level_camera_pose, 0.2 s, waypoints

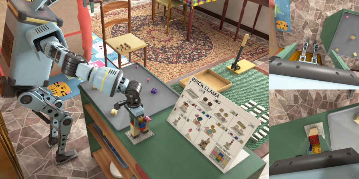R -5 920 896, 1 100 0, -54 1 84, 31. L -316 619 1690, 0 100 0, 54 0 -84, 110. Base. Camera 1036, 0 62 78, 100 0 0
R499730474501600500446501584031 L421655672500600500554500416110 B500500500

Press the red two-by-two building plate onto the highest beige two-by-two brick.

R499730474500600500445500584043
